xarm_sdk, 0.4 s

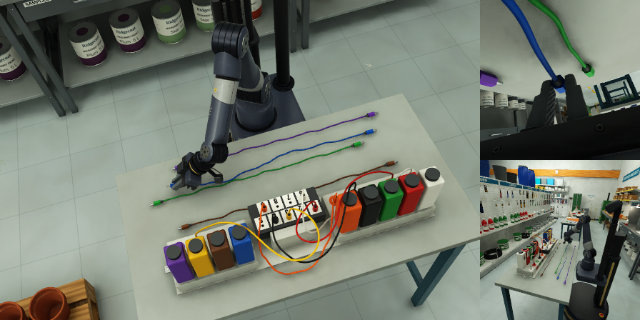R 331 -354 48, -14 -67 -73, 98 -21 1, 15. Base. Camera 1222 -237 1443, -55 7 -83, 27 96 -10
arm.set_servo_cartesian([330.7, -354.0, 48.4, 178.8, 43.3, 76.9])
arm.set_gripper_position(117)
base.move(0.0, 0.0, 0.0)

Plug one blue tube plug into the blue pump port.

arm.set_servo_cartesian([353.4, -329.3, 107.0, 168.9, 28.6, 59.6])
arm.set_gripper_position(1)
